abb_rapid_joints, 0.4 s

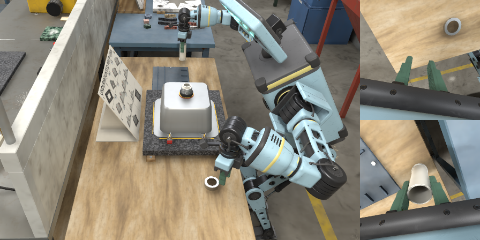R joints 126 82 -93 78 -90 90 12, 460 -628 84, 0 -1 -100, -26 -96 1, 38. L joints 149 92 -96 116 99 -108 -6, 371 486 190, 0 0 -100, -53 -85 0, 31. Torso joints 317. Base. Camera 580 1259 1076, -5 -77 -63, -100 4 3
T_ROB_R: MoveAbsJ [125.9,81.8,-93.1,78.2,-89.9,90.0,11.6], vmax, fine, tool0;
T_ROB_R: g_MoveTo 38.2;
T_ROB_L: MoveAbsJ [149.1,91.9,-95.6,116.3,98.6,-108.5,-6.0], vmax, fine, tool0;
T_ROB_L: g_MoveTo 31.0;
Set_torso [317.0];
Set_base [0.0,0.0,0.0];

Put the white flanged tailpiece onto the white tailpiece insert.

T_ROB_R: MoveAbsJ [127.9,81.6,-88.7,92.7,-89.3,96.4,26.5], vmax, fine, tool0;
T_ROB_R: g_MoveTo 1.1;
Set_base [-0.2,0.2,0.0];
